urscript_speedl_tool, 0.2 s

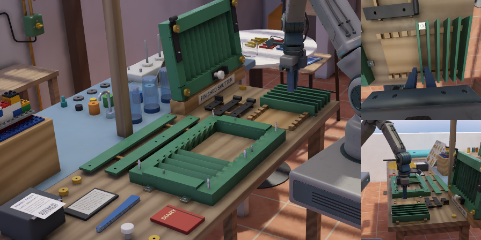R 333 731 1895, 0 100 0, 56 0 83, 18. Base. Camera 1608, -2 40 92, 100 6 0

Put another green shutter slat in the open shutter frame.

speedl(in_tool([0.038, 0.001, 0.085, 0.00, 0.00, 0.00]), a=5)
rq_move(214)
set_base([0.000, 0.000, 0.00])
